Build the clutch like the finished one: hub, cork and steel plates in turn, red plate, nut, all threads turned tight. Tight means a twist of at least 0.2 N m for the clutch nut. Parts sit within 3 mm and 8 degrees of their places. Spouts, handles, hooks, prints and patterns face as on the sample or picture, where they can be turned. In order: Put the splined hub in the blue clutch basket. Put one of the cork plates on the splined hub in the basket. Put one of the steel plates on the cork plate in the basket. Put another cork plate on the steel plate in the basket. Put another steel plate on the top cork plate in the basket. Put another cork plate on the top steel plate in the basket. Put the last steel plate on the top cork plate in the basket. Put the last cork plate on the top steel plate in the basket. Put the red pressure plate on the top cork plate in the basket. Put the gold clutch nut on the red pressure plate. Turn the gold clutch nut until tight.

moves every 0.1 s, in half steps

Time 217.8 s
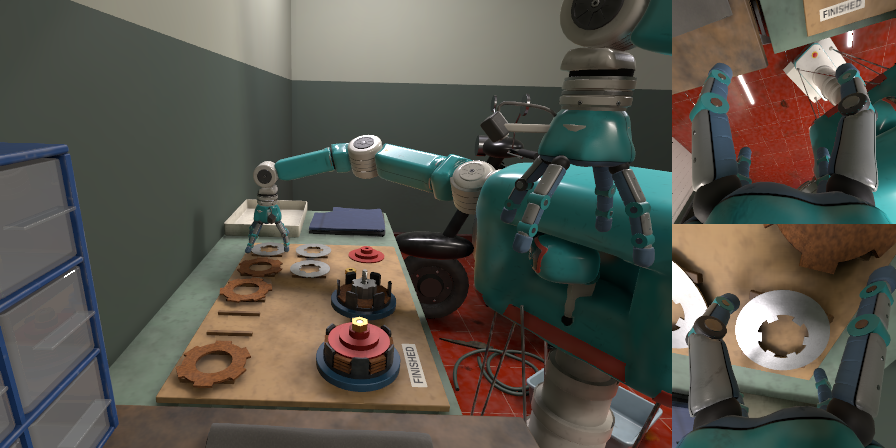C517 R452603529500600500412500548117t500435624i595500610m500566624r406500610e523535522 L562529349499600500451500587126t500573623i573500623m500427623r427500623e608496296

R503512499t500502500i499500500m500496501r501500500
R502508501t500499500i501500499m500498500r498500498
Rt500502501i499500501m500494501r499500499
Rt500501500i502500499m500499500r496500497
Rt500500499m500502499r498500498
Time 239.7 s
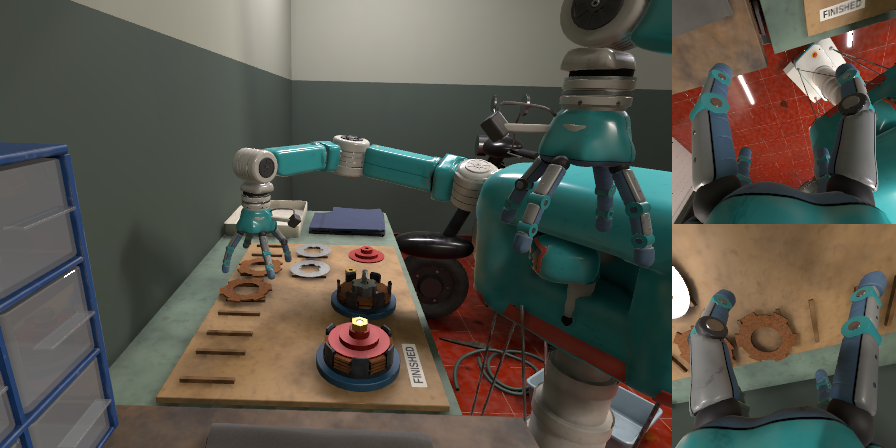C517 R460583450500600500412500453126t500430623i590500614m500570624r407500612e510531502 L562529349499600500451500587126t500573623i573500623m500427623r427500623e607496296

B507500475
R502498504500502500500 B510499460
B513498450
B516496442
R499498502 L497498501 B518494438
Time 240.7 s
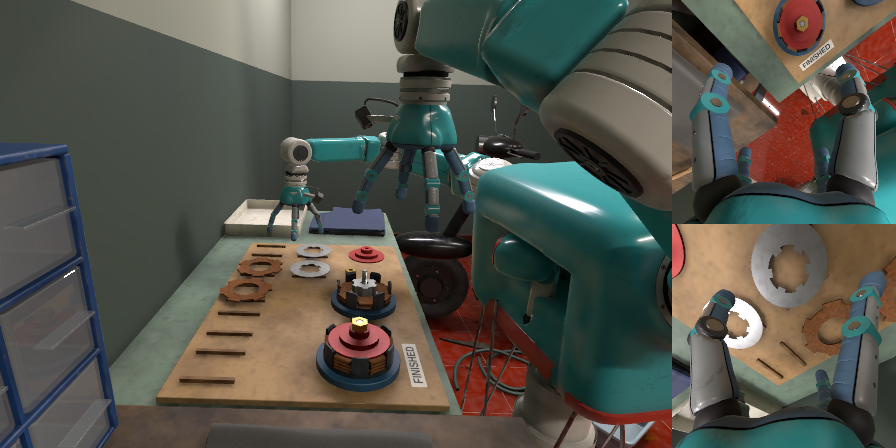C517 R475583508500600500400500495126t500430623i590500614m500570624r407500612e545531535 L526529373499600500492500600126t500573623i573500623m500427623r427500623e541496307

L502498501 B515480459
B512477467
B510475476
R505492503 B499499510
L496500502 B498497523
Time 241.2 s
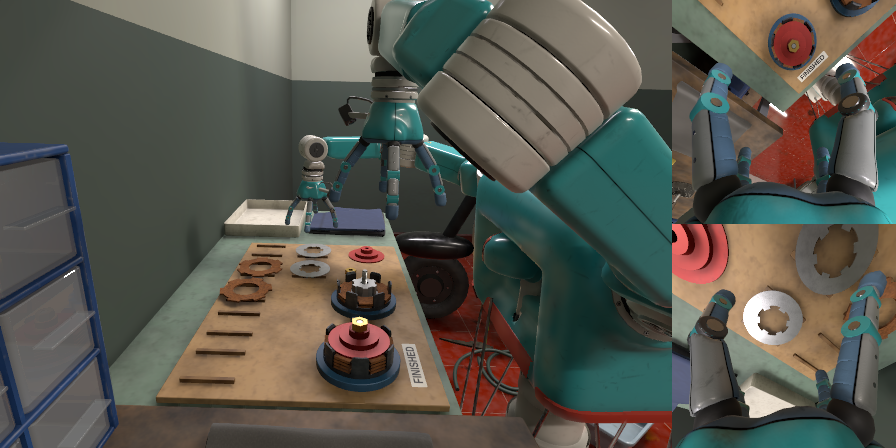C517 R485583523499600500400499508126t500430623i590500614m500570624r407500612e555531540 L518529382499600500504500600126t500573623i573500623m500427623r427500623e528496313

B498497523
hold
hold
L507496500
hold
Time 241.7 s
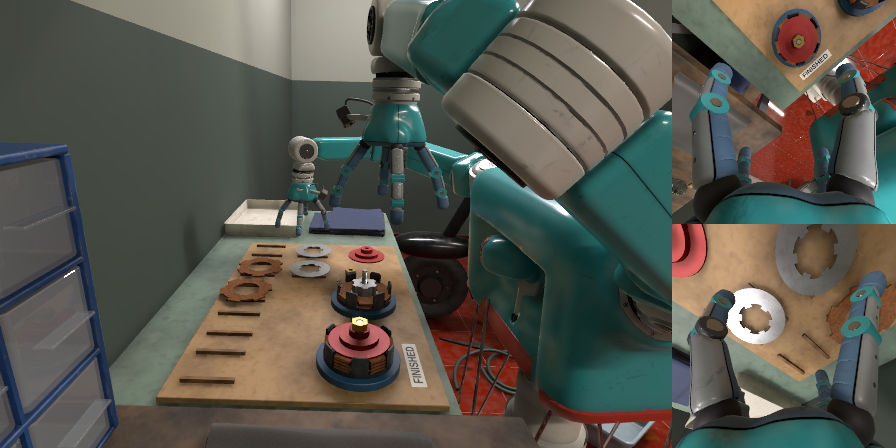C517 R479583518500600500400500503126t500430623i590500614m500570624r407500612e549531538 L519529379499600500500500600126t500573623i573500623m500427623r427500623e532496311

hold
hold
hold
hold
hold
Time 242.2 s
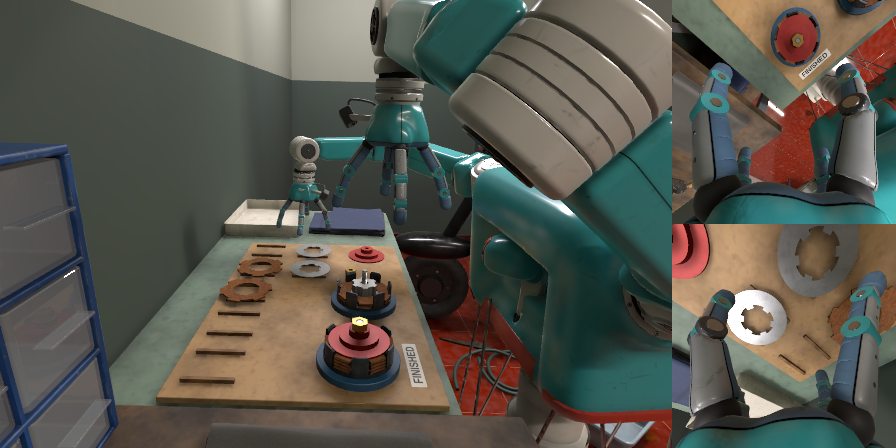C517 R480583518500600500400500503126t500430623i590500614m500570624r407500612e549531538 L519529379499600500500500600126t500573623i573500623m500427623r427500623e533496311

B500500500
hold
hold
hold
hold
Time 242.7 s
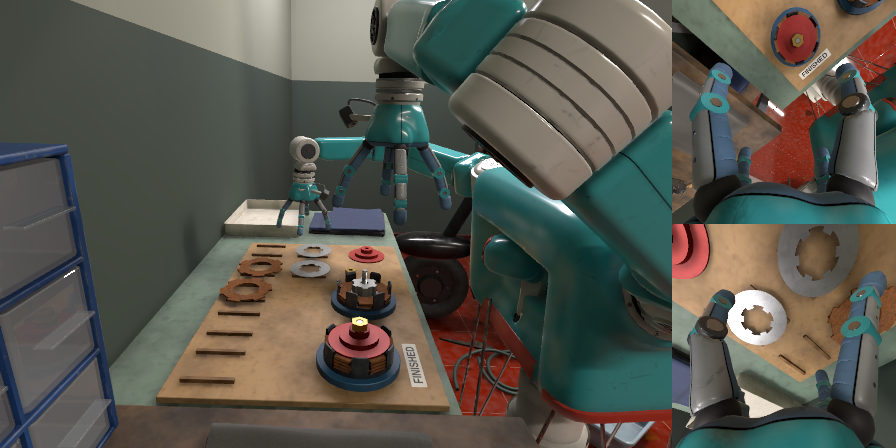C517 R480583518500600500400500503126t500430623i590500614m500570624r407500612e549531538 L519529379499600500500500600126t500573623i573500623m500427623r427500623e533496311

R506498509
R512498522
R521498542500504500500
R525506554500506500500
R521538545500508500500
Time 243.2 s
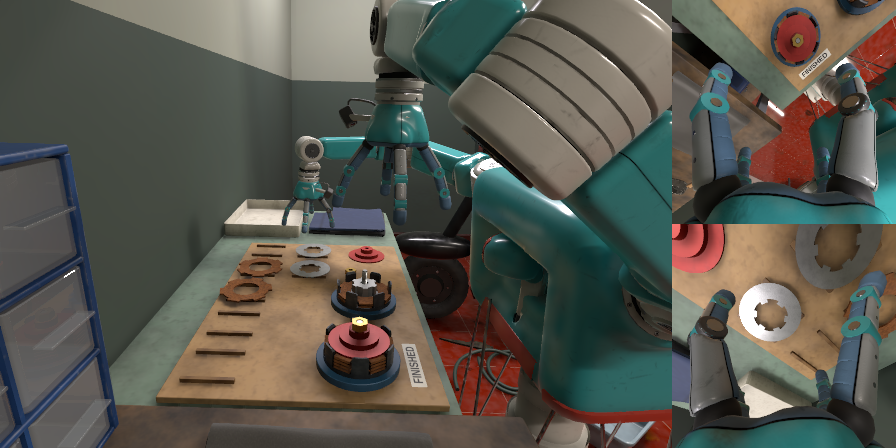C517 R483584526500600500400500506126t500430623i590500614m500570624r407500612e554531541 L519529379499600500500500600126t500573623i573500623m500427623r427500623e533496311

R514570526500510500500
R508576510
R503560502500504500500
R501536498
R500518500500502500500
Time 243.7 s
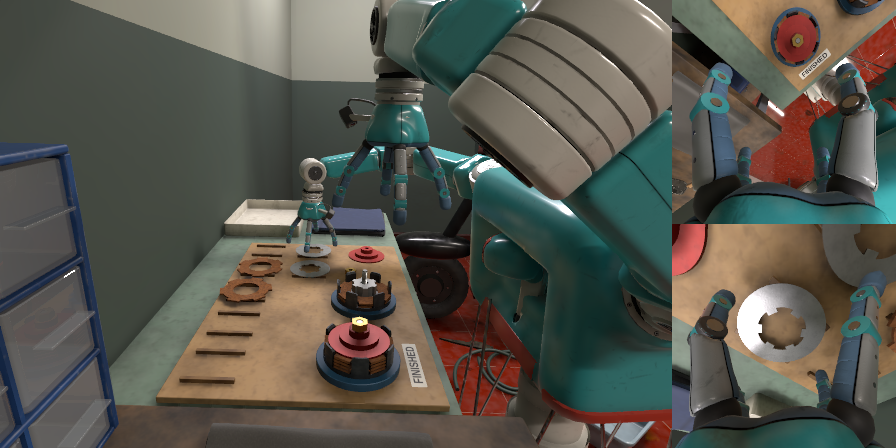C517 R485600529500600500401500511126t500430623i590500614m500570624r407500612e555537543 L519529379499600500500500600126t500573623i573500623m500427623r427500623e533496311

R502506501
hold
hold
hold
hold
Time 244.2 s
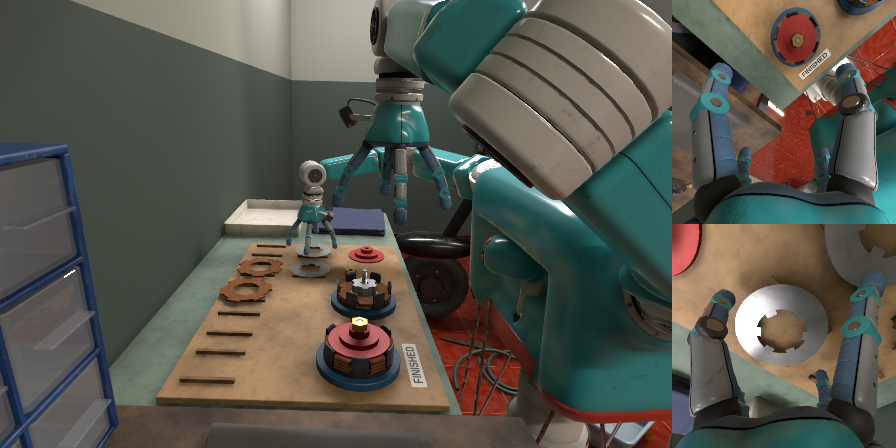C517 R485601530500600500401500512126t500430623i590500614m500570624r407500612e555537542 L519529379499600500500500600126t500573623i573500623m500427623r427500623e533496311

R504502498t500505500i506500494m500496500
R508506495
R508512495501502498500
R507514497t500501500m500498500
R504512498t500502501i502500498m500496501r499500499
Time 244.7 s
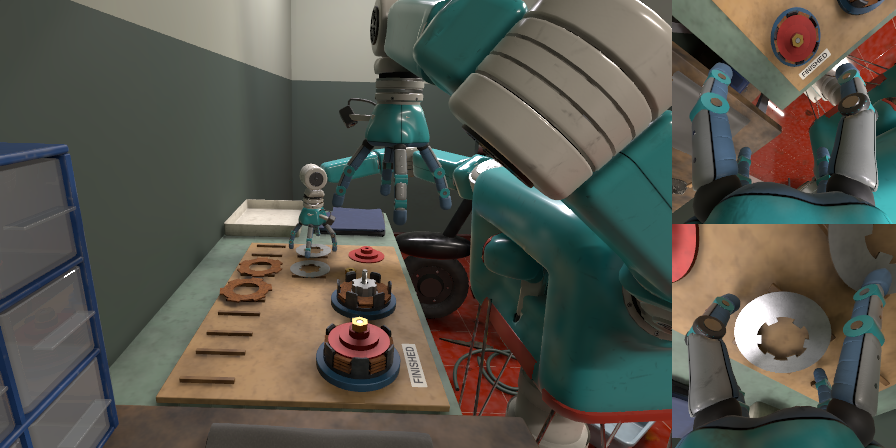C517 R486604529501600500401501512117t500435624i592500612m500566624r407500612e555538543 L519529379499600500500500600126t500573623i573500623m500427623r427500623e533496311

R503508499t500499500i504500496m500499500r497500497
Rt500502501i503500498m500495501r498500498
Rt500500499i505500496m500499500r496500496
Rt500503500i502500498m500496500r498500498
Rt500499499i503500497m500503499r495500496
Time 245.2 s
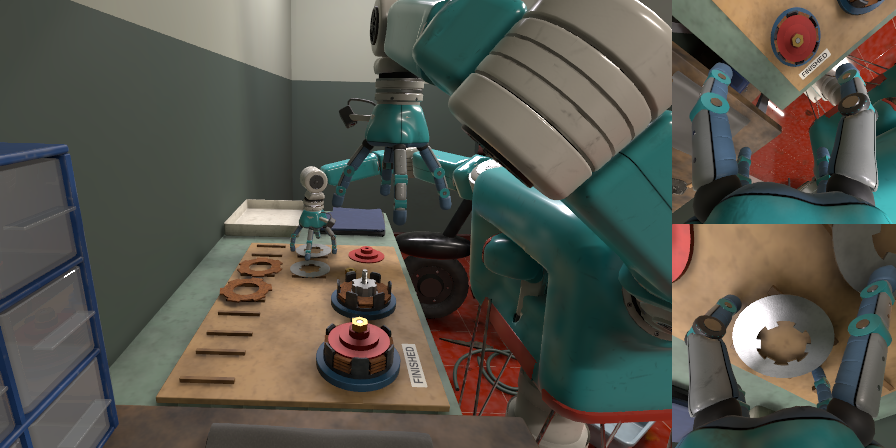C517 R486605529501600500401501512112t500437624i595500610m500562624r408500612e555539543 L519529379499600500500500600126t500573623i573500623m500427623r427500623e533496311

hold
Ri502500498
hold
hold
Rt500506500m500496500
Rt500507500
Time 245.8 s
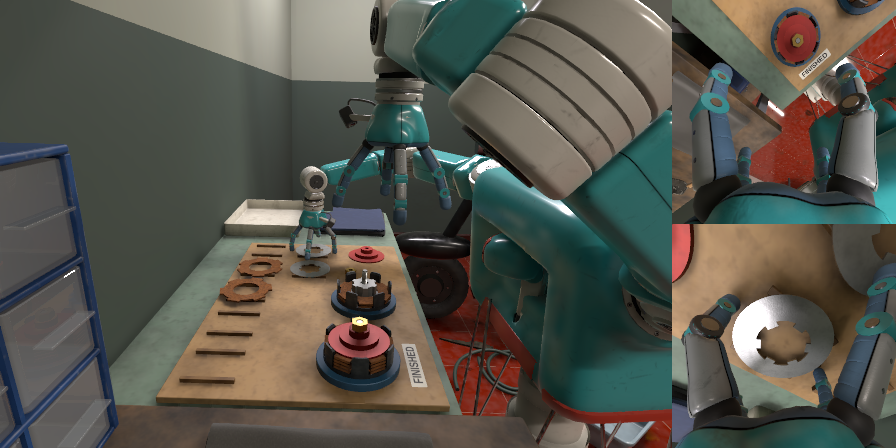C517 R486605529501600500401501512114t500436623i596500608m500564624r404500609e555539543 L519529379499600500500500600126t500573623i573500623m500427623r427500623e533496311

hold
R502498501m500496500
Rm500496500
Rt500501500m500496500
Rt500499500m500496500
Rt500501500i499500501
Rt500503501i497500503m500496501r502500502
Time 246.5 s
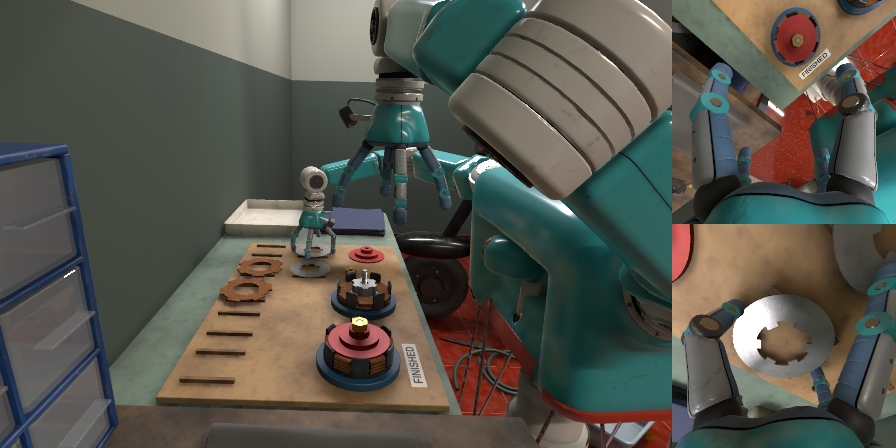C517 R486605529501600500401501512103t500441623i596500608m500557623r404500609e555539543 L519529379499600500500500600126t500573623i573500623m500427623r427500623e533496311

Rt500505501i496500504m500495501r503500503
Ri495500504r504500503
Rm500495500r503500503
R500494500t500504500r502500502
R500488500i497500502r503500503
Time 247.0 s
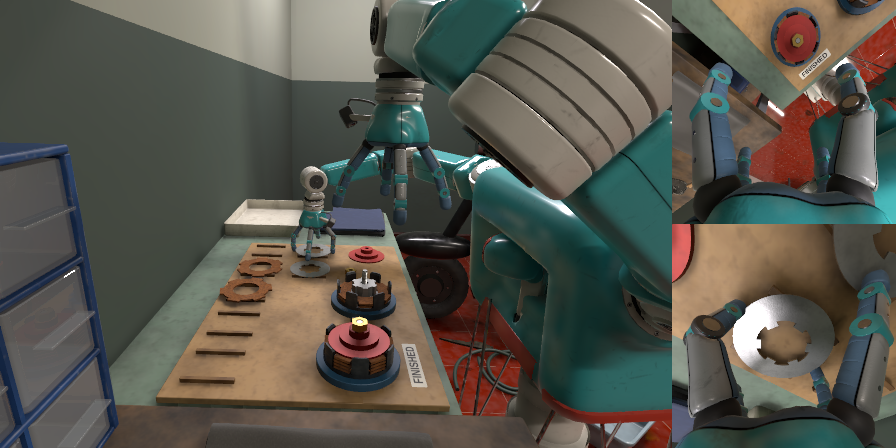C517 R486605529501600500401501512102t500442624i590500613m500557623r408500612e555539543 L519529379499600500500500600126t500573623i573500623m500427623r427500623e533496311

R501476498i496500503r502500502
R502462497r501500500
R505444492502498501500e507472500
R511428479502494501500
R518424457500490500500
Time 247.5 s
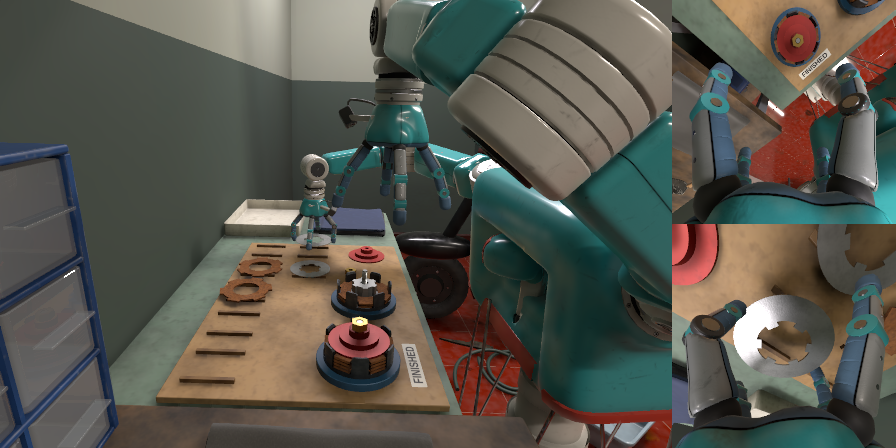C517 R487594527501600501401500510102t500443623i587500616m500557623r413500616e557533543 L519529379500600500500500600126t500573623i573500623m500427623r427500623e533496311

R528432435498484499500
R536452418500480500500
R541470410500480500500
R542484404500480500500
R542492401498480499500
